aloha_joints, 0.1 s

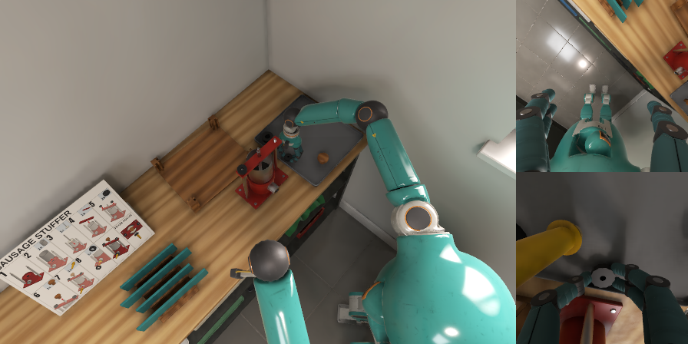R joints 100 98 -123 73 -49 55 -2, 409 -616 826, 5 11 -99, -93 37 -1, 26, tips 0 -22 145, 12 21 147, -12 21 147. L joints 137 33 -67 67 -64 112 -17, 439 -30 1227, 0 0 -100, 0 -100 0, 126, tips 0 75 145, 12 -74 147, -12 -74 147. Torso joints 442. Base. Camera 414 115 2076, 8 -46 -88, -100 -7 -6
[2.388, 0.576, -1.164, 1.176, -1.124, 1.961, -0.299, 1.00, 0.000, 0.075, 0.145, 0.012, -0.074, 0.147, -0.012, -0.074, 0.147, 1.749, 1.706, -2.150, 1.268, -0.854, 0.962, -0.035, 0.20, 0.000, -0.022, 0.145, 0.012, 0.021, 0.147, -0.012, 0.021, 0.147, 0.442, 0.000, 0.000, 0.000]

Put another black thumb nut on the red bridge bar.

[2.388, 0.576, -1.164, 1.176, -1.124, 1.961, -0.299, 1.00, 0.000, 0.075, 0.145, 0.012, -0.074, 0.147, -0.012, -0.074, 0.147, 1.748, 1.706, -2.150, 1.267, -0.854, 0.962, -0.035, 0.07, 0.000, -0.003, 0.138, 0.012, 0.007, 0.142, -0.012, 0.009, 0.142, 0.443, 0.000, 0.000, 0.000]
